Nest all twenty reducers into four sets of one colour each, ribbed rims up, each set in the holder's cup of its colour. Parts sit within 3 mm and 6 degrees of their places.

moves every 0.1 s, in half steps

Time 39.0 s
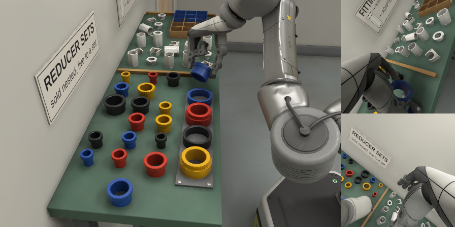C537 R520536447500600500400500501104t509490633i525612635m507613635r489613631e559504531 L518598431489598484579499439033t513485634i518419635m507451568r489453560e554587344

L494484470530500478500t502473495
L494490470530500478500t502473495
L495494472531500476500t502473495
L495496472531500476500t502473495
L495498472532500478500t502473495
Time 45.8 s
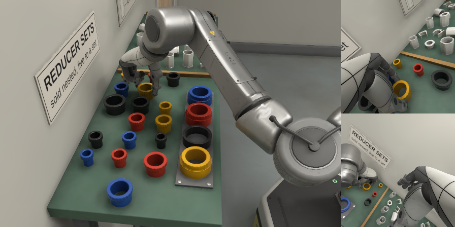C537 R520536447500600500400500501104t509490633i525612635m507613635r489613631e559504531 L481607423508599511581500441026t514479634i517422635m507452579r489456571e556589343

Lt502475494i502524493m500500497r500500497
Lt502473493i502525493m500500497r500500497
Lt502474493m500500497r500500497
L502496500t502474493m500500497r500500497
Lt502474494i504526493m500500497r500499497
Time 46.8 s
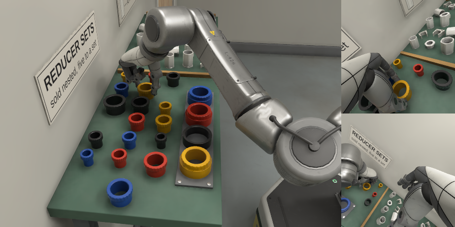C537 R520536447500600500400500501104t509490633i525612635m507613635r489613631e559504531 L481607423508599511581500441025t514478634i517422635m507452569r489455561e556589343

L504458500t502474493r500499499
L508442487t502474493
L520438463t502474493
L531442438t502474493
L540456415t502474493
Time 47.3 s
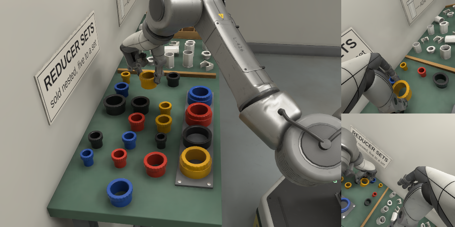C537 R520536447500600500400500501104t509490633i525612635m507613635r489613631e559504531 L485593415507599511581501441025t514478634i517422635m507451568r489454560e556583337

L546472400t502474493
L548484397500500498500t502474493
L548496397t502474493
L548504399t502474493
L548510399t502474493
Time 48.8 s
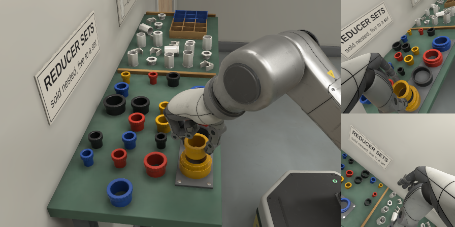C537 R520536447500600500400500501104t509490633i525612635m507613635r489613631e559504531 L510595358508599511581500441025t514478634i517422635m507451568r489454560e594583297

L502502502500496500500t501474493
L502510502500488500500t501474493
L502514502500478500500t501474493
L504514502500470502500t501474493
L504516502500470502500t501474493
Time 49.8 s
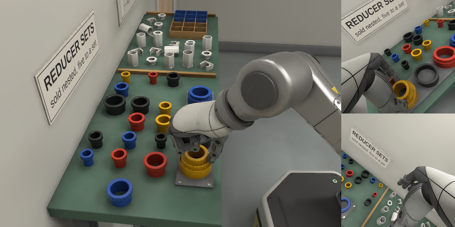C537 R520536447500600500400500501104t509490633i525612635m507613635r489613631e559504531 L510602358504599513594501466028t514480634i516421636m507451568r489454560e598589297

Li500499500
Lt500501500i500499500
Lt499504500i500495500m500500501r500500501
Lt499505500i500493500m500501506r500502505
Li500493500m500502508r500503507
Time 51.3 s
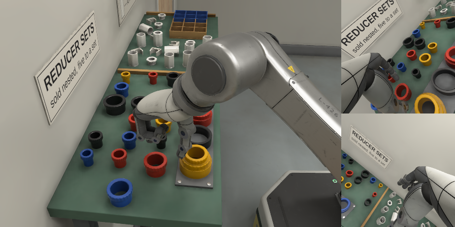C537 R520536447500600500400500501104t509490633i525612635m507613635r489613631e559503531 L494598357501600503584500446034t513484634i516414636m507453580r489457571e585582302

L468526502493514505500
L482520502494508503500
L494508501498504502500
hold
hold
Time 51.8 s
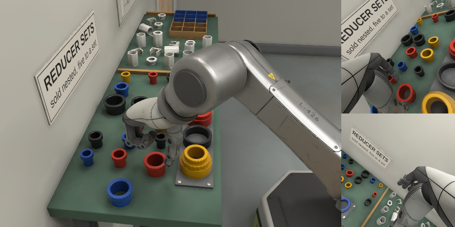C537 R520536447500600500400500501104t509490633i525612635m507613635r489613631e559503531 L490601357500600500581500441034t513484634i516414636m507453580r489457571e582583304

L502498502
hold
hold
L502498504
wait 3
L502510502
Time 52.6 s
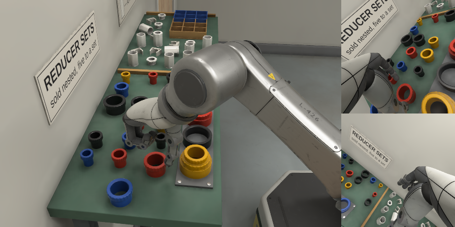C537 R520536447500600500400500501104t509490633i525612635m507613635r489613631e559503531 L490601358500600500581500441034t513484634i516414636m507453580r489457571e582583304

L502520502i500502500
L502522502t500499500i500503500
L502518502t500492499i500509499m500500498r500500498
L502510502t500498500i500502500m499500500r500500499
L502504502t501497500i500503500m500500501r500500501
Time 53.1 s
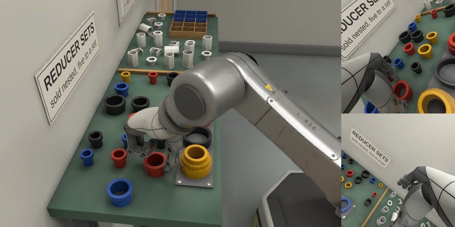C537 R520536447500600500400500501104t509490633i525612635m507613635r489613631e559503531 L490606358500600500581500441028t514480634i516420635m507453579r489457570e584586304

Lt500496500i500505500m500500501r500500501
Lt501485498i502516497m500500497r500499498
Lt502476495i503524494r500500497
Lt502475494i503524493m500500496r500500497
L502494502t502474494i502526493m500500497r500500497
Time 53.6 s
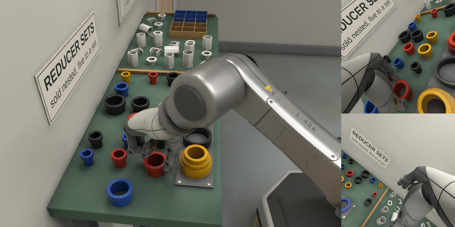C537 R520536447500600500400500501104t509490633i525612635m507613635r489613631e559503531 L490607358500600500581500441025t514479634i517423635m507453576r489456568e584586304

L502478504t502474494m500500497r500500497
L505460507t502474494m500500497r500500497
L517448524t502473493i504525493m500500497r500499497
L530446547t502473493m500500497r500499497
L543456569t502473493m500500497r500499497
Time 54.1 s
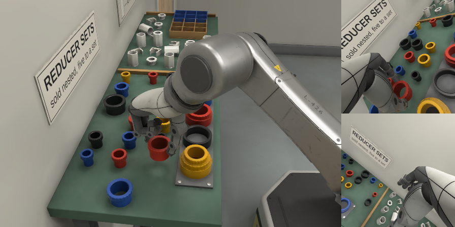C537 R520536447500600500400500501104t509490633i525612635m507613635r489613631e559503531 L494597362499600500581501441025t514479634i516423635m507453571r489455563e582582304

L551468586t502474493m500500497r500499497
L556482594t502474493m500499498
L558492594t501474493r500499499
L558502592t501474493m500499499e474526537
L553506586t501474493
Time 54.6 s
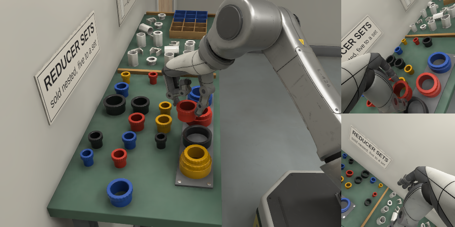C537 R520536447500600500400500501104t509490633i525612635m507613635r489613631e559504531 L508593386499600500581501441025t514478634i516423635m507452568r489454560e577586310

L540508568t501474493
L528508545t501474493
L515504522t501474493
Lt501474493
Lt501474493
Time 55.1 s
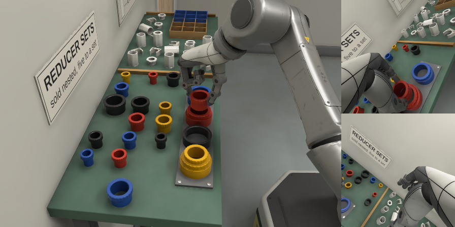C537 R520536447500600500400500501104t509490633i525612635m507613635r489613631e559504531 L514595396500600500581500441025t514478634i516423635m507452568r489454560e574589315

Lt501474493
Lt501474493
Lt500474493
L502502500500504500500t500474493
L502510500500512500500t500474493
L500514502500522500500t500474493
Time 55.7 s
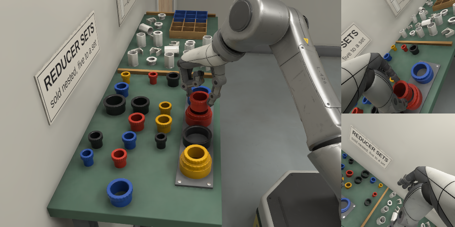C537 R520536447500600500400500501104t509490633i525612635m507613635r489613631e559504531 L514596396500600500578500438025t514478634i516423635m507452568r489454560e574589315

L500514502500530500500t500474493
L502516502500530502500t500474493
L504520502500526502500t500474493
L504518502500516500500t500487497i502513497
L502510500t500500501i500501500
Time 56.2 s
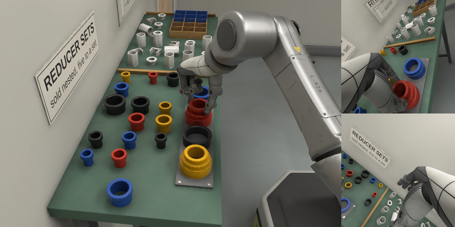C537 R520536447500600500400500501104t509490633i525612635m507613635r489613631e559504531 L514602396499600500562501421026t514479634i516423635m507452568r489454560e576590313

L502504500500502500500t500501500i500499500
hold
Lt500500499i500499500
Li500499500
Lt499504500i500495500m500500501
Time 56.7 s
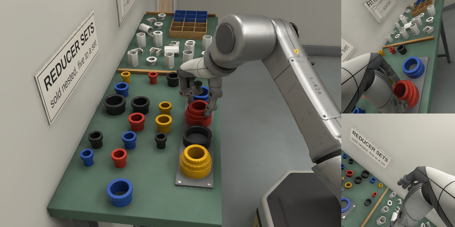C537 R520536447500600500400500501104t509490633i525612635m507613635r489613631e559504531 L514602396499600500561501421029t513481634i516420635m507452568r489454560e577590313

Li500493500m500501506r500502505
Li501493500r500503507
Lt500500501i501498500m500500507r500502507
L498486502t500502500i500498500m500500506r500500505
L493462505t500504500i500496500m500500505r500500504
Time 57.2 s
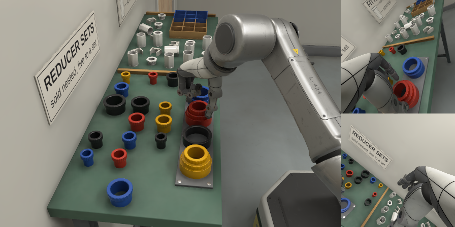C537 R520536447500600500400500501104t509490633i525612635m507613635r489613631e559504531 L514601396499600500561501421036t513485634i516413635m507453577r489457569e576590313

L471452510497502504500m500500503
L440460517493506509500m500500502
L414476525491508511500
L401490528492510513500
L396504527490510515500
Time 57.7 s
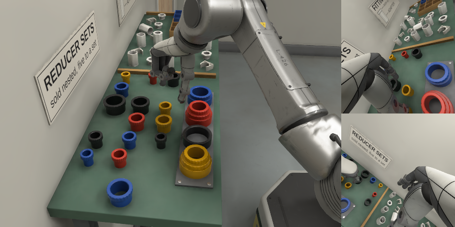C537 R520536447500600500400500501104t509490633i525612635m507613635r489613631e559504531 L496594401493600495557500417041t512489634i516409635m507453580r489457571e564582322

L396514527490510517500
L396520527490508517500
L396524527490508517500
L414524523492508515500
L440522517495506513500
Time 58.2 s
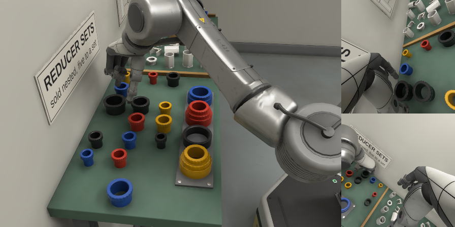C537 R520536447500600500400500501104t509490633i525612635m507613635r489613631e559503531 L468599407480597487549499413042t512489634i516409635m507453580r489457571e553578338

L467516508497504508500
L488506503499502506500
hold
hold
hold
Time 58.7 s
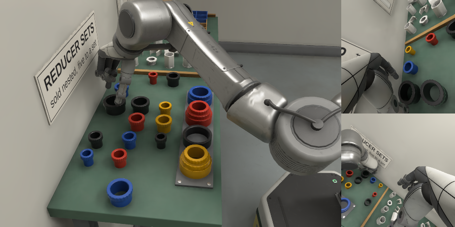C537 R520536447500600500400500501104t509490633i525612635m507613635r489613631e559503531 L464601409476596487548500412042t512489634i516409635m507453580r489457571e552578341

hold
hold
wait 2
L502510498
L502522498t500499500i500502500
L502524500t500498500i500503500
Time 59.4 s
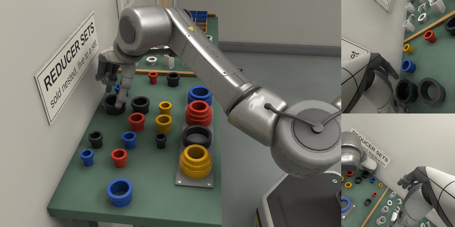C537 R520536447500600500400500501104t509490633i525612635m507613635r489613631e559503531 L463605408476596487548500412041t512488634i516410635m507453580r489457571e552579341

L502518502t500492500i500509500m500500498r500500498
L504510502t500499500i500502500m500501500r500500501
L504504500t500498500i500503500m500500501r500500501
Lt500497500i501506500m500500501r500500501
Lt500487499i501517498m500500497r500500497
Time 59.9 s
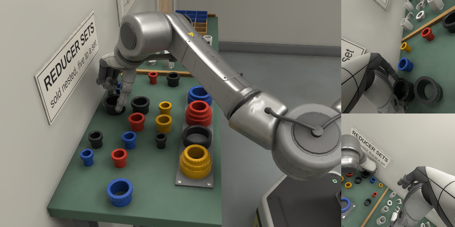C537 R520536447500600500400500501104t509490633i525612635m507613635r489613631e559503531 L464607408476596487548500412034t513485634i517417636m507453580r489457571e553581341

Lt501477496i502525495
Lt501475495i502524494m500500496r500500497
L502494502t502472494i503526493m500500497r500500497
L502470500t502473494m500500497r500500497
L508442497t502473495m500500497r500500497
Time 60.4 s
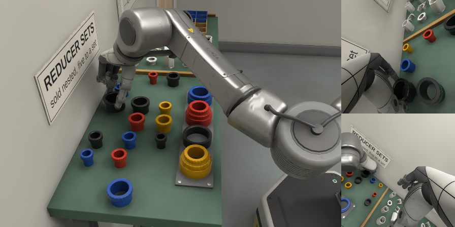C537 R520536447500600500400500501104t509490633i525612635m507613635r489613631e559503531 L464603408476596487548500412032t513484634i516418635m507453574r489457566e553580341

L527432487500498500500t502473495m500500497r500499497
L547438474t502473495m500500497r500499497
L570456459t502472495m500500497r500499497
L586474447t502472495m500500497
L596490442t502472495m500499497r500499498
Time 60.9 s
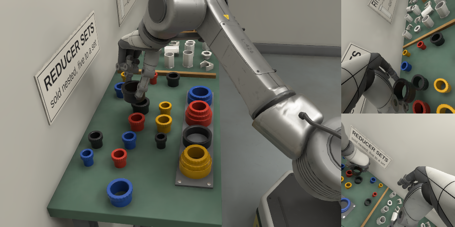C537 R520536447500600500400500501104t509490633i525612635m507613635r489613631e559503531 L480591398475596487549501413032t513484634i516419635m507453569r489455562e558577328

L596502442t502472495
L596512444t502473495m500499499r500498499
L596518444t502473494
L596520444t502472494
L590522447t502472494
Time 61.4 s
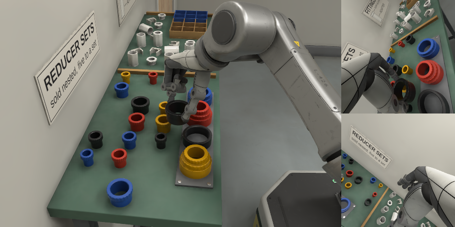C537 R520536447500600500400500501104t509490633i525612635m507613635r489613631e559504531 L505595383475596487549501413033t513484634i516419635m507452568r489453560e577581307

L570520459t502473495
L545516474t502473495i503526494
L521510489t502473495
L508504499t502473495
Lt502472494
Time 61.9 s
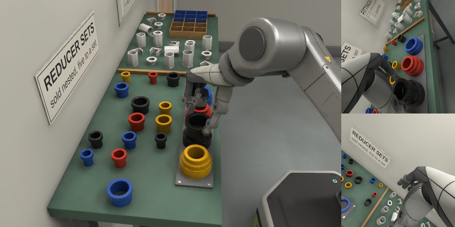C537 R520536447500600500400500501104t509490633i525612635m507613635r489613631e559504531 L513598378476596487549500413033t513484634i516418635m507452568r489453560e588582300

Lt502473494
Lt502473494
L500502502500492500500t502473494
L498510502500484500500t502473494e495522513
L500514504500474500500t501473495
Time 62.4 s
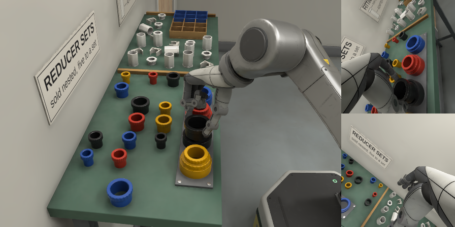C537 R520536447500600500400500501104t509490633i525612635m507613635r489613631e559504531 L512600378477596485556500417033t513484634i516418636m507452568r489453560e587584301

L500516504500468500500t501473495
L500518504498470500500t501473495
L500522502498478500500t501480497i502520496
L502516502500488502500t500493499i500507499
L502506502t500500499i500499500
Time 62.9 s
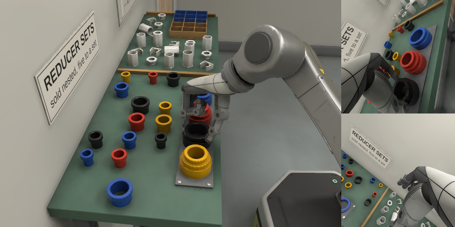C537 R520536447500600500400500501104t509490633i525612635m507613635r489613631e559504531 L512605378480596481571500429034t513485634i516418636m507452568r489453560e587590304

Lt500501500
Li500499500
hold
Lt500502500i500497500
Lt499505500i500493500m500501504r500501503
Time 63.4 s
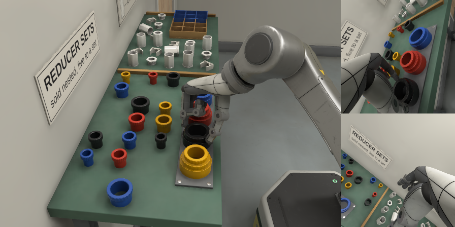C537 R520536447500600500400500501104t509490633i525612635m507613635r489613631e559504531 L512605378480596481571501430037t512487634i516415636m507452568r489453560e587590304

Lt499504500i500494500m500501507r500503506
Lt500501500m500502508r500503507
L502496502t500498500m500500507r500502507
L502478502m500500505
L498458502500502498500t500499500i500501500m500499503r500500503
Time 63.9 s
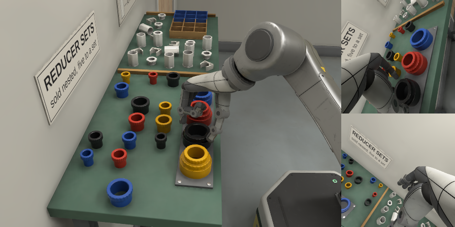C537 R520536447500600500400500501104t509490633i525612635m507613635r489613631e559504531 L512602378480596481571500429041t512489634i516410636m507453579r489457570e586589304

L477458509503506496500t500497500i500504500
L452472518507512491500t501494500m500500501
L423488530510518485500t501492500i500505500
L402498536514522482500t500498500i500505500
L394506539516524482500t500499500
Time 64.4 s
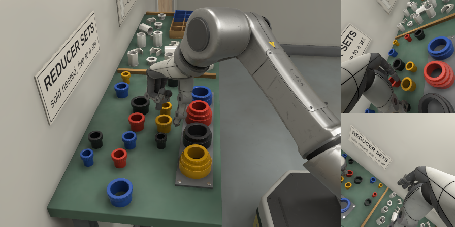C537 R520536447500600500400500501104t509490633i525612635m507613635r489613631e559504531 L494598385491599491559498420032t513483634i516417636m507453580r489457571e573582312

L398510537516524482500t500499500
L421512530512520486500i500501500
L450512520509514493500t500499500i500503500
L477506509t500494499i501509499m500500498r500500499
Lt500499500i500500499m500499500r500500501
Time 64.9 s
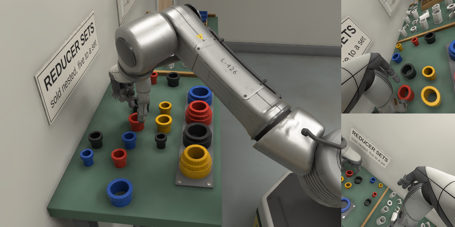C537 R520536447500600500400500501104t509490633i525612635m507613635r489613631e559503531 L478601391500600500548500412025t514479634i517423635m507453579r489457571e560578326

L502498500i500497500m500500501r500500501
Lm500500501
L502500502500500500500
L502510502
L502522502t500498500i499501500
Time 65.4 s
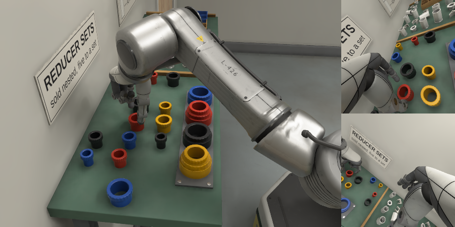C537 R520536447500600500400500501104t509490633i525612635m507613635r489613631e559503531 L478603391500600500548500412029t513480634i517418635m507453580r489457572e560579326

L502524500t500496500i500503500r500500499
L502518500t501491499i501508499m500500498r500500498
L502510502t500498500i500502500m499500500r500500499
L502504502t500497500i499503500m500500501r500500501
Lt500494499i500506499m500500501r500500501
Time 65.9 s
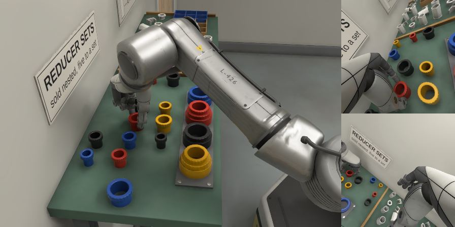C537 R520536447500600500400500501104t509490633i525612635m507613635r489613631e559503531 L478607391500600500548500412021t514475634i516423635m507453580r489457571e561581326

Lt501484496i502517496m500500497r500500497
Lt502475493i503525493
Lt502477493m500500496r500500497
Lt502476493i503524493m500500497r500500497
Lt502475493m500500497r500500497
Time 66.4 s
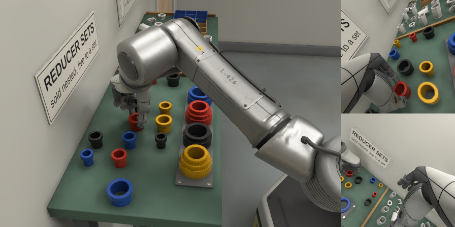C537 R520536447500600500400500501104t509490633i525612635m507613635r489613631e559503531 L478607390500600500548500412018t515473634i516425635m507453575r489457566e561581326

L502496502t502476493m500500497r500500497
L502480502t502476493m500500497r500499497
L506458501t502476493m500500497r500499497
L523446503t502476493m500500497r500499497
L541444507t501476493m500499497r500499498
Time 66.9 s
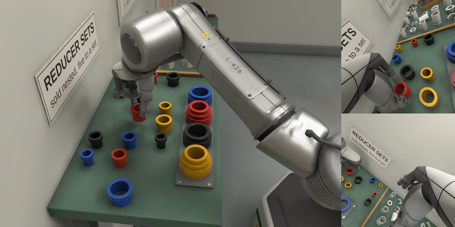C537 R520536447500600500400500501104t509490633i525612635m507613635r489613631e559503531 L481599391500600500548500412018t515473634i516425635m507453570r489455561e561579325

L562450511t501476493r500499499
L578462513t501476493m500499498r500498499
L586478514t501476493m500499499
L587488516t501476493i504524493
L586496514t501476493
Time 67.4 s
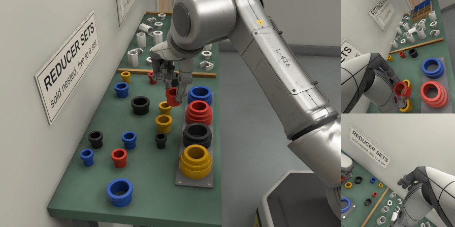C537 R520536447500600500400500501104t509490633i525612635m507613635r489613631e559504531 L502591394499600500548501413019t515473634i516425635m507451568r489453560e567579316

L582502512t501475493e528520480
L564506510t501475493
L543508509t501475493
L523506505t501476493
Lt501476493
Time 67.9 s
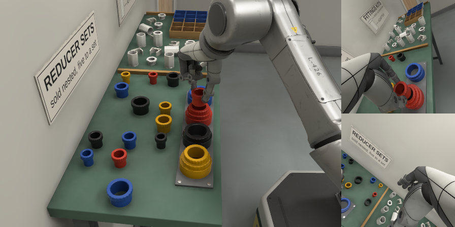C537 R520536447500600500400500501104t509490633i525612635m507613635r489613631e559504531 L514593396499600500548500412019t515473634i516425635m507451568r489453560e573582312

Lt501476493
Lt501476493
Lt501476493
L502504502500508500500t501476493
L502510502500516500500t501476493
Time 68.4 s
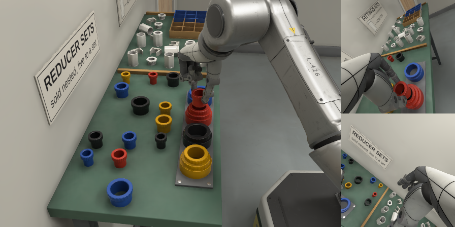C537 R520536447500600500400500501104t509490633i525612635m507613635r489613631e559503531 L514593396500600500546500411019t515473634i516425635m507451568r489453560e573582312

L502514500500524500500t501476493
L502514500500530500500t501476493
L502518502500530500500t501476493
L502520502500522500500t500480495i503520495
L502516502500512500500t500492499i501508499
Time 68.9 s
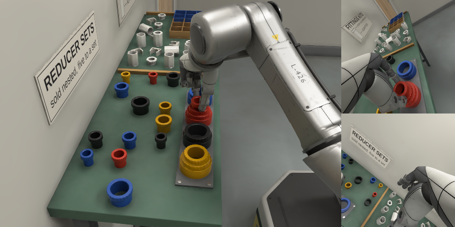C537 R520536447500600500400500501104t509490633i525612635m507613635r489613631e559503531 L514599396500600500523500403019t515473634i516425635m507451568r489453560e573583313

L502508502t500501500i499500500
Li500499500
hold
Lt500500499i501499500
Lt500502500i500498500
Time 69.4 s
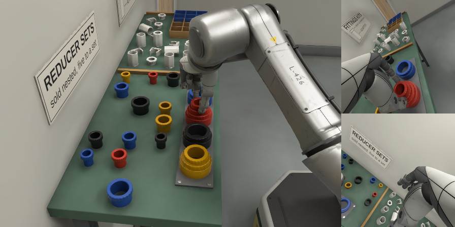C537 R520536447500600500400500501104t509490633i525612635m507613635r489613631e559503531 L514600396500600500523500403022t514475634i516422636m507451568r489453560e573584313

Lt499504500i500496500
hold
Li500499500m500501505r500502504
L502496500m500502508r500501505
L496480502t499504500i500497500m500502508r500501506
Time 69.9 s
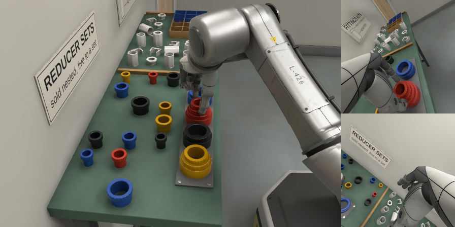C537 R520536447500600500400500501104t509490633i525612635m507613635r489613631e559503531 L514599396500600500523500403027t514479634i516419636m507453574r489455564e573584313

L489462505500498500500t499505500i500495500m500500506r500501506
L463462515500490500500m500500504r500501505
L436474522500484500500m500499503r500501504
L415494529498480500500m500500502r500501502
L405508532498478502500
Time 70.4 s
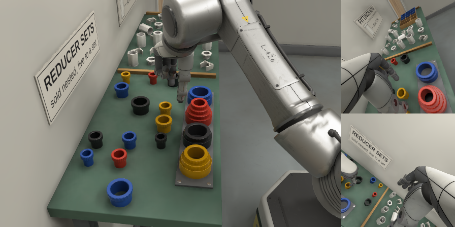C537 R520536447500600500400500501104t509490633i525612635m507613635r489613631e559503531 L499594401501600500534499406034t513484634i516414636m507453580r489456571e564579321

L405522532500478502500
L411528529500478502500
L430530523500482504500
L454526516498488504500
L477516509
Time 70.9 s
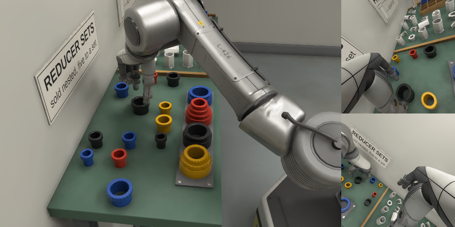C537 R520536447500600500400500501104t509490633i525612635m507613635r489613631e559503531 L480601407501600500548499412034t513484634i516414636m507453580r489457571e556579334

L494504503500498502500
hold
hold
L502512500
L502524500t500499500i500502500
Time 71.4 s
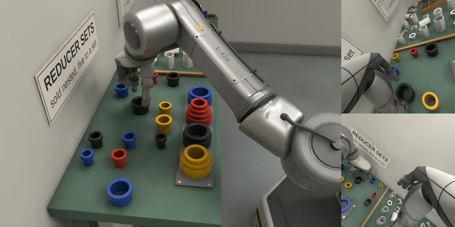C537 R520536447500600500400500501104t509490633i525612635m507613635r489613631e559503531 L479602407500600500548500412034t513484634i516414636m507453580r489457571e556580334

L502524500t500497500i500504500
L502516502t500492499i501509499m500500498r500500498
L502510502t500499500i500502500m500499500r500500501
Lt500498500i500503500m500500501r500500501
L504502500t500494500i501508499m499500500r499500500
